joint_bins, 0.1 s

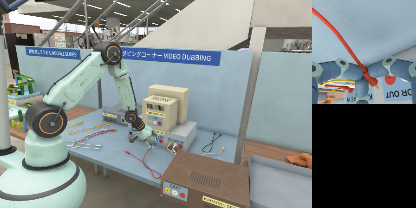R joints 18 38 121 42 -20 -74, 471 -229 52, 39 -40 -83, 92 27 29, 6, tips 0 -10 131, 13 7 132, -9 2 131. Torso joints 295. Base. Camera -439 -661 622, 86 41 -29, 44 -90 4

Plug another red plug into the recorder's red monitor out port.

128 131 125 130 128 127 0 128 128 128 128 128 128 128 128 128 128 128 128 128
